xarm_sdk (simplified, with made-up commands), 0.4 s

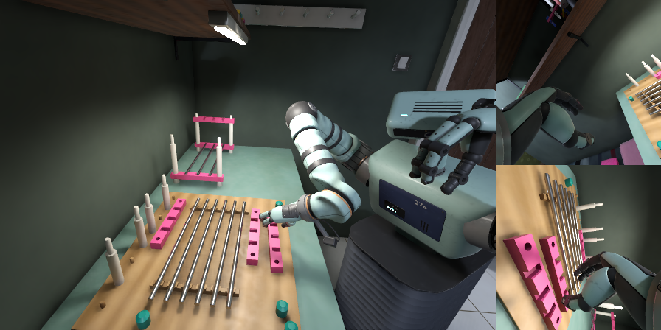R 549 -126 92, -17 -56 -81, 90 -42 11, 37, tips 13 15 104, 18 64 105, 3 64 105. L 537 172 385, 41 -8 -91, -89 16 -42, 43, tips 9 -11 104, 18 -67 106, 4 -67 105. Base. Camera 860 293 512, -42 -80 -42, -90 44 4
right.set_servo_cartesian([549.3, -125.7, 92.3, 172.6, 35.3, 60.9])
right.set_gripper_position(390)
right.move_thumb(12.7, 14.7, 104.1)
right.move_index(17.6, 64.2, 105.3)
right.move_middle(3.4, 64.3, 105.2)
left.set_servo_cartesian([537.2, 172.3, 385.2, -155.1, -0.3, -100.3])
left.set_gripper_position(457)
left.move_thumb(9.0, -10.7, 104.3)
left.move_index(17.9, -66.5, 105.7)
left.move_middle(3.5, -66.8, 105.2)
base.move(0.0, 0.0, 0.0)

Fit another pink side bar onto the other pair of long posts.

right.set_servo_cartesian([545.0, -121.0, 74.4, 172.8, 34.9, 57.9])
right.set_gripper_position(388)
right.move_thumb(12.7, 14.8, 104.1)
right.move_index(17.6, 63.6, 105.4)
right.move_middle(3.4, 63.6, 105.1)
left.set_servo_cartesian([537.1, 171.8, 385.3, -155.1, -0.3, -100.3])
left.move_thumb(8.9, -10.9, 104.3)
left.move_index(17.9, -66.0, 105.6)
left.move_middle(3.4, -66.4, 105.9)
